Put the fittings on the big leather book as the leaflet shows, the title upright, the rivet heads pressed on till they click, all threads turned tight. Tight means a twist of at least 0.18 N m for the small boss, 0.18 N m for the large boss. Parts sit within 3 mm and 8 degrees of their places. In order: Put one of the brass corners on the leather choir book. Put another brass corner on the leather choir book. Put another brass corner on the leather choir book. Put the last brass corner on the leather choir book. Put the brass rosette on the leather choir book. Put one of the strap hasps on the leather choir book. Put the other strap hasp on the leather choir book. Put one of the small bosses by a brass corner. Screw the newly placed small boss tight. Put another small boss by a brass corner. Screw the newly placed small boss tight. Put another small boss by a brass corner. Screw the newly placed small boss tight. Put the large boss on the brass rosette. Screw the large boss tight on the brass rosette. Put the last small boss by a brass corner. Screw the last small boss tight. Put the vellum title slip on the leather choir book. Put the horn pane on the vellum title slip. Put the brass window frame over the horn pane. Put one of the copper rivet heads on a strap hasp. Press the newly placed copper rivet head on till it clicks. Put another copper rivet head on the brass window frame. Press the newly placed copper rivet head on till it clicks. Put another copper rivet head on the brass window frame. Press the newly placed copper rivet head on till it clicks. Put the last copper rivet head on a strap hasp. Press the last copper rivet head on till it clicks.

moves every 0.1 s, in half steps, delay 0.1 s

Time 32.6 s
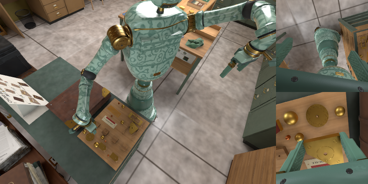C557 R439730323500600501419500559067e436675393 L627620362500600500409500458110e652573429

R393482556
R393484554e475482545
R393484554
R393484556
R393484556
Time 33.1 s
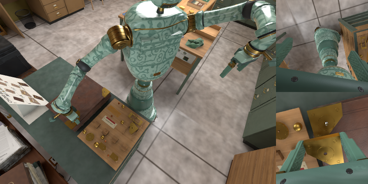C557 R410726337501600501419500559067e427669406 L627620362500600500409500458110e652573429

R395484556
R395484556
R393486556
R393486556500500504500
R397484553
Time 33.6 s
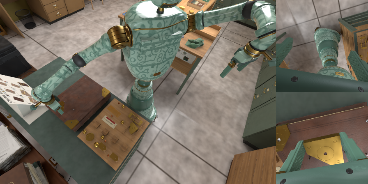C557 R381721352501600501419500559067e421662411 L627620362500600500409500458110e652573429

R414486546
R436490535
R465496520
hold
hold
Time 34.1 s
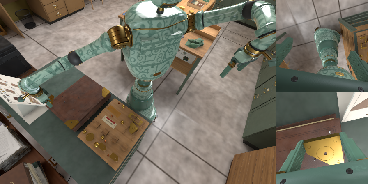C557 R364719361500600500419500558067e417656409 L627620362500600500409500458110e652573429

hold
hold
R500510500e500510496 L500510500e500510500
R500526500e498522498 L500528500e500524500
R500538500e496530500 L502542500e502536500
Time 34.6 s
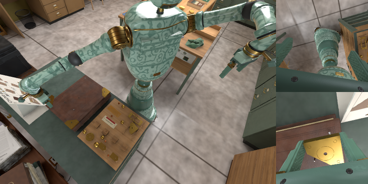C557 R364721361499600501419499559067e418657409 L627622362500600500409500458110e652574429

R500540500e496530502 L502542500e502538500
R500534500e496528502 L500532502e500534500
R500518500e496514504 L500516502e498520500
hold
hold
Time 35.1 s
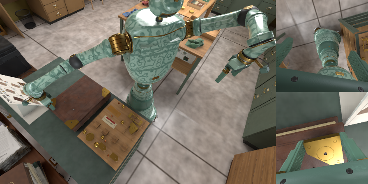C557 R364729361499600501419499559067e417664410 L628630362500600500409500458110e652583429

hold
hold
R486502500
R470504501502502500500
R472512501
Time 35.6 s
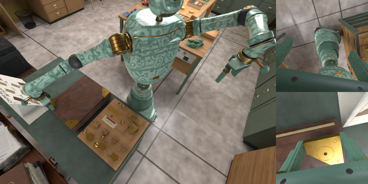C557 R362729361499600501419499559067e416663408 L628630362500600500409500458110e652582429

R482518500
R492514501
R498506502
R500504500
R500504500
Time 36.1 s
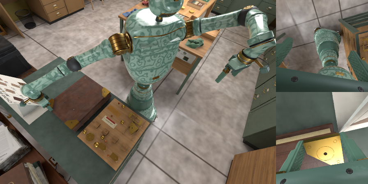C557 R358732361499600501419498559067e416662402 L628630362500600500409500458110e652582429

R500502500
hold
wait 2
R500500500500500500510
R500500500500500500509
hold
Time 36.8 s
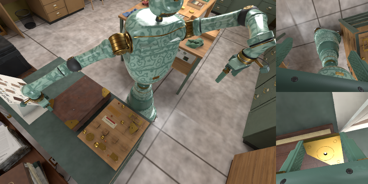C557 R358733361499600501419498559067e416662401 L628630362500600500409500458110e652582429

hold
R512492499500490500500
R533478494500472500500
R562470489502450500500
R591472482502432498500
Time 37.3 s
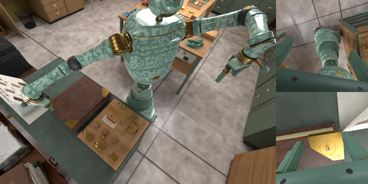C557 R361731360499600501414498551076e416663406 L627630362500600500409500458110e652582429

R609478478502420498503
R616484475500416498500
R618486475500414498500
R618488475502414496500
R618488475502414496500
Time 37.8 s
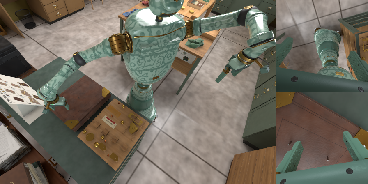C557 R389725354497600501402498482079e419667420 L628630362500600500409500458110e652582429

R618488475502414498500
R618488475500416498500e501504490
R618488475500416496500e498504480
R618486475502414496500e496500467
R616486473502414498500
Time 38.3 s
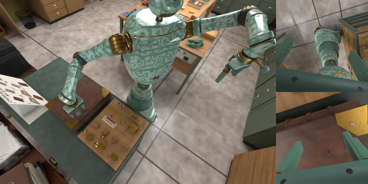C557 R420722348498600501443500418079e419667419 L628630362500600500409500458110e652582429

R616486473500414498500
R618488475500414498500
R618486475500414498500e501494426
R618486473500416498500e508496414
R618486473500416498500e513494405
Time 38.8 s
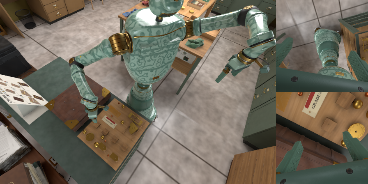C557 R451719341498600501519502402079e418665403 L628630362500600500409500458110e652582429

R618486475500414496500e525498402
R616486475500414496500e543514406
R616486473500416498500e560532414
R616492473498416498500e579548425
R618500473498414496500e592556436
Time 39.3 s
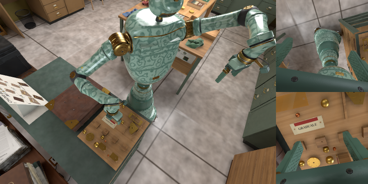C557 R480716335498600502579502438079e427667378 L628630362500600500409500458110e652582429

R614518475500414496500e602564453
R605540478500414498500e607568476
R586568484498416498500
R557592491498416498500
R529596495498424498500
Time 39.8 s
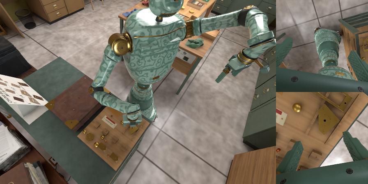C557 R511725328500600502598500521079e453684368 L628630362500600500409500458110e652582429

R510582499498438498500
R502554500496460498500
R500526500496482500500
R498506500498496500500
hold
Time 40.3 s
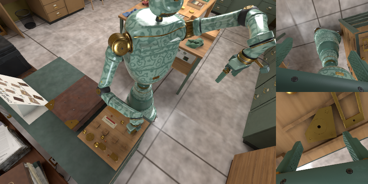C557 R515742328500600502578499562079e460691374 L628630362500600500409500458110e652582429

hold
R498522500498500500505
R498544498
R498540500
R500524500500500500460
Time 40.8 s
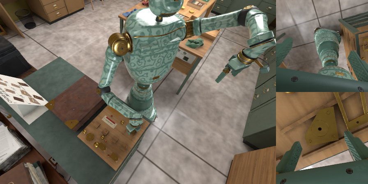C557 R514747328500600501578499563084e460691375 L628630362500600500409500458110e652582429

R500510500500500502460
R500502500500500500460e505506505
R500500502498500500490
R500500502498500500490
R500500502500500500490
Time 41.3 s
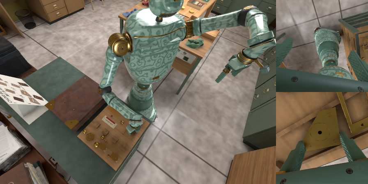C557 R514750328500600501578500563067e461693376 L628630362500600500409500458110e652582429

hold
hold
hold
hold
R500470500500518500500
R498438502500538500500
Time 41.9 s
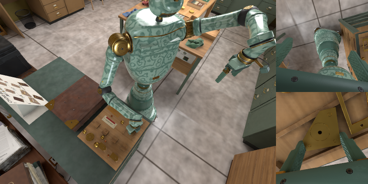C557 R514750328500600501579499562067e461693376 L628630362500600500409500458110e652582429

R491410507500558500500
R484396516500574500500
R466398534502582500500
R448412550502584500500
R434430567502582500500e405442505
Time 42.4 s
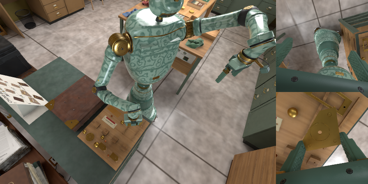C557 R509725333500600499600500504067e454688374 L628630362500600500409500458110e652582429

R425448576504582500500e399436522 L498498502
R420464579504584500500e399430541
R417472573504586500500e403426555
R411478554504586500500e414428565
R406482531504584500500e429438576
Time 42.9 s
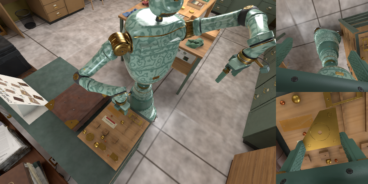C557 R488714351500600500574500433067e427671383 L628630362500600500409500458110e652582429

R397484516502580500500e451460593
R388484509502576502500e469482607
R383484519502570502500
R383486533500564504500
R388488549500558504500
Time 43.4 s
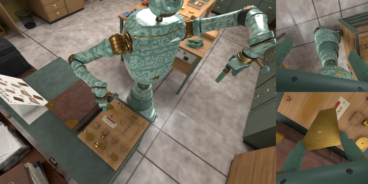C557 R460709356501600501513501401067e416663409 L628630362500600500409500458110e652582429

R394488560502554502500e528508620
R405488574502552502500e547516616
R414490585502552502500e553510613
R425490594502554502500e564510606
R436490603502556502500e571502601
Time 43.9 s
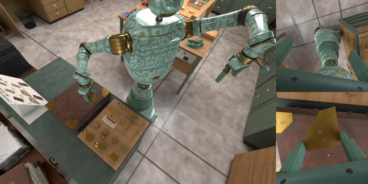C557 R434706374500600501464501407067e425665442 L627630362500600500409500458110e652582429

R451488611502558502500e575488599
R463486614502562500500e586494589
R478484616502570500500e595490582
R489486615502578500500e599490570
R490492606502582500500e593494553
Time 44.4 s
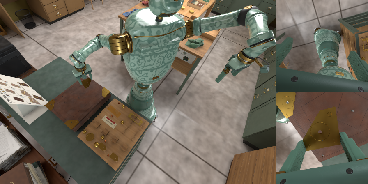C557 R424702404499600501418500443067e447664467 L627630362500600500409500458110e652582429

R483504595502584500500e580496537
R466528585502586500500e564508518
R451552575500586500500e549528498
R458578553500584500500e539550478
R474596531502578500500e531544477
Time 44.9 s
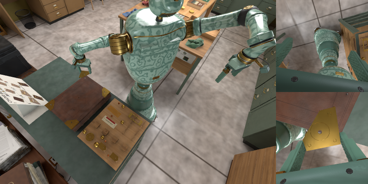C557 R416709427500600501402500518067e467667474 L628630362500600500409500458110e652582429

R488590513502566500500e518522488
R498568504502550502500e508504499
R500538500500528502500e504500502
R500512500
hold
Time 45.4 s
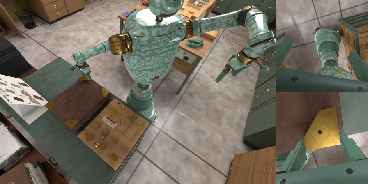C557 R413727430500600502419499559067e471672472 L628630362500600500409500458110e652582429

hold
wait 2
Re493484509
Re486472516
R500500502e486468518
R496500514498500502500e500478514
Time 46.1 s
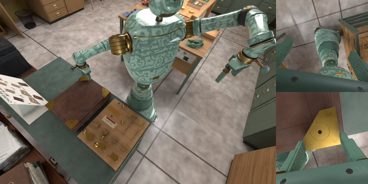C557 R413727430500600502419499559067e470669473 L628630362500600500409500458110e652582429

R493498529498500504500
R495508528496500504500
R496516518496500504500e516500504
R497518508
R498512504
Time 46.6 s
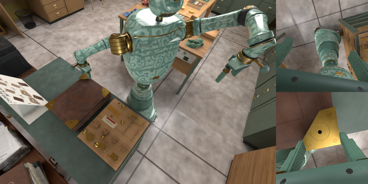C557 R412729435498600499419499559067e472667476 L628630362500600500409500458110e652582429

R500510500
R502510500e498494502
Re496492504
hold
hold
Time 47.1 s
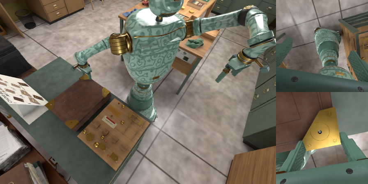C557 R412732435498600499419499559067e472666476 L628630362500600500409500458110e652582429

hold
R500500500500500500510
R500500500500500500509
hold
hold
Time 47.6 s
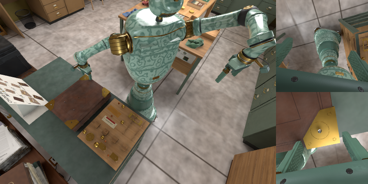C557 R412732435498600499419499559076e472666476 L628630362500600500409500458110e652582429

R500498498
R504480486500494500500e500506496
R508462469502486500500e499518488
R514462435502478500500e484528478
R517474403502472500497e459526473
R519486387502470500500e437520469
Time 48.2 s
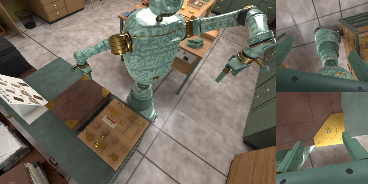C557 R414726428498600500414498551076e471670473 L628630362500600500409500458110e652582429

R522494384500468498500e428520459
R524500384500468498500e425522449
R524502384500468500500e425524437
R522502384500468500500e426524427
R522502384500470498500e429522417
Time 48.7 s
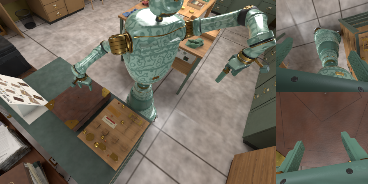C557 R420725397498600501403498524073e452675461 L627630362500600500409500458110e652582429

R522504384500470498500e434518410
R521504386500468500500e441516403
R521502386500468500500e449514398
R524502384500470500500e458512390
R524502384500470498500e469508388
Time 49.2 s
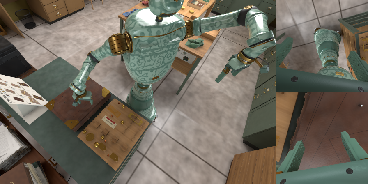C557 R426727365498600501400498495073e435680435 L627630362500600500409500458110e652582429

R521504386498468498500e481506387
R521508386498468500500e495506389
R521516386498468500500e509508388
R521530392498468500500e524512396
R519546402498470498500e535514407
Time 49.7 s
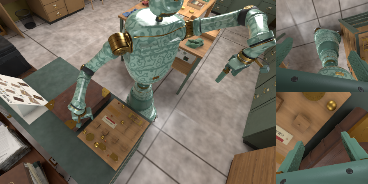C557 R432730334499600502406500466073e430682404 L627630362500600500409500458110e652582429

R514556431498476498500
R508554463498480500500
R506536487
R504514498498496500500
hold
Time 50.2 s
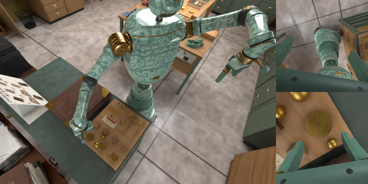C557 R434742318499600503415501447073e437684388 L627630362500600500409500458110e652582429

hold
hold
hold
R510510487498500500500
R517520476
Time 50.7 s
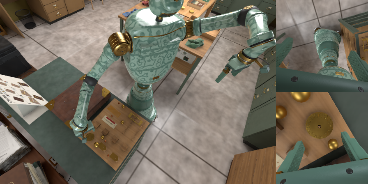C557 R435743318499600502415500447073e438684389 L627630362500600500409500458110e652582429

R515526478
R508528487
R503524494
R502518498498500500460
R500510502498500500460
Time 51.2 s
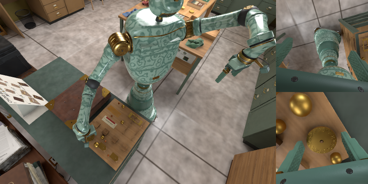C557 R438749314499600502415500447071e442686384 L627630362500600500409500458110e652582429

R500504502500500500460
R500502502500500500490
R500502502500500500490
R500502502500500500490
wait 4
R500476504
R497448510
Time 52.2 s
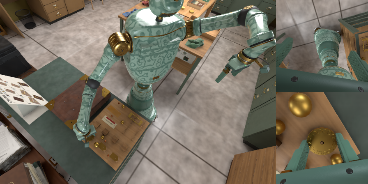C557 R438750314500600501415500447053e442686384 L628630362500600500409500458110e652582429

R484428534e470490535
R473422561e459486558
R464434584502500498500e455484577
R459450596e460482586
R456466602e471484593
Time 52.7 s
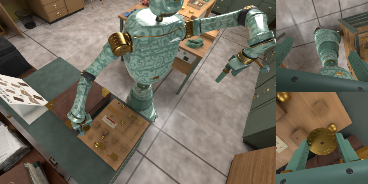C557 R431732328500600500415500447053e433683397 L628630362500600500409500458110e652582429

R454472603e481484596
R453476607e491486598
R453478607e501484597
R453482607e509484594
R453484607e516484590
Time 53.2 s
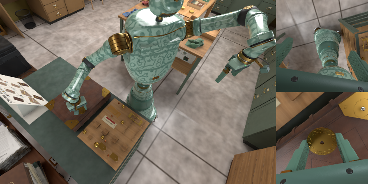C557 R420726353500600501415501447053e429680423 L628630362500600500409500458110e652582429

R453490607e527488584
R456498602502502500500e534494572
R467516579e535504548
R478526552502500500500e531512526
R489520527
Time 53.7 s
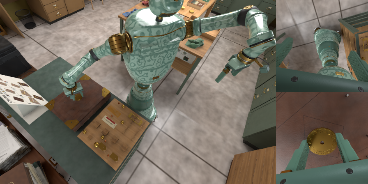C557 R409726380501600502415502448053e437678443 L628630362500600500409500458110e652582429

hold
hold
hold
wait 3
R498498498
hold
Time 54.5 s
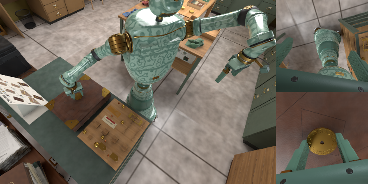C557 R408727382501600502415502448053e440679445 L627630362500600500409500458110e652582429

R500498500
hold
hold
R500508500
R500518500
R500518500
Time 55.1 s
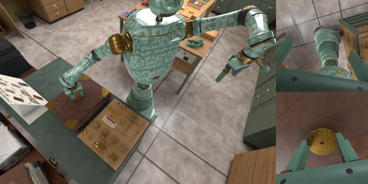C557 R408729382501600502415502448053e440680445 L628630362500600500409500458110e652582429

R500510502
R500508502
R502508500
hold
R500500500
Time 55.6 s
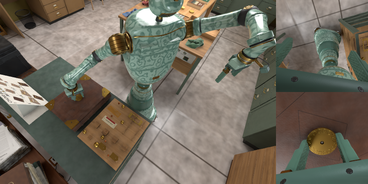C557 R408732382501600502415502448053e441681444 L627630362500600500409500458110e652582429

hold
hold
R500502502
R500506500500500500513
hold
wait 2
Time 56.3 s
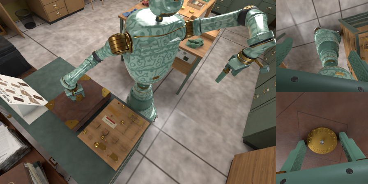C557 R408733382501600502415502448066e442682444 L628630362500600500409500458110e652582429

R502496498
R508478487500498500500
R518462470500494500500e475488489
R535462442500490500500e465490470
R552470415500488500482e460492447
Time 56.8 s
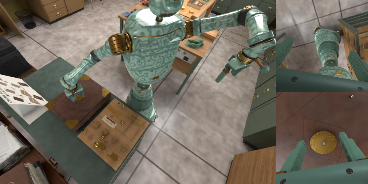C557 R410727377500600502416501445066e439680443 L627630362500600500409500458110e652582429

R560482402500488500500e460496431
R562490398498488500500e465500419
R562496398498486498500e472502412
R562498400498486498500e481502405
R562498400498488500500e489502400
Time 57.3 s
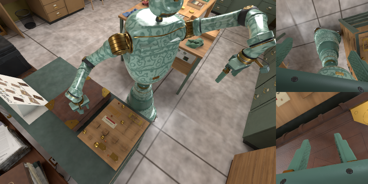C557 R427724351500600502424501435048e429679423 L627630362500600500409500458110e652582429

R562498398498488500500e496500397
R562498398498486500500e506498394
R562498398498486500500e516498393
R562498398498488498500e528500395
R562498398498488498500e542502396
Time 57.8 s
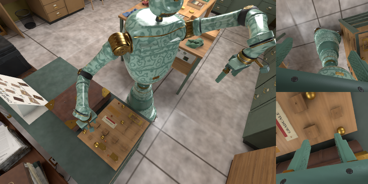C557 R442725326499600502431501428048e429679395 L627630362500600500409500458110e652582429

R564498399498486500500e554502400
R562498402496486500500e563500407
R552498417496488500500e559500426
R539498438498492500500e549498445
R522500466
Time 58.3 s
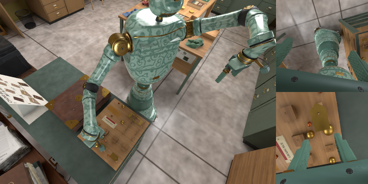C557 R459725299499600502441501420048e443678370 L628630362500600500409500458110e652582429

hold
R502500500
hold
hold
hold
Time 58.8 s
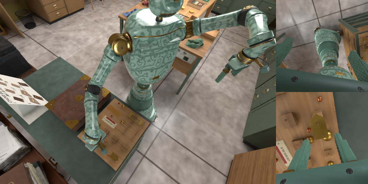C557 R460725297499600502441501419048e447678366 L627630362500600500409500458110e652582429

hold
R502500502
hold
hold
hold
R506512497
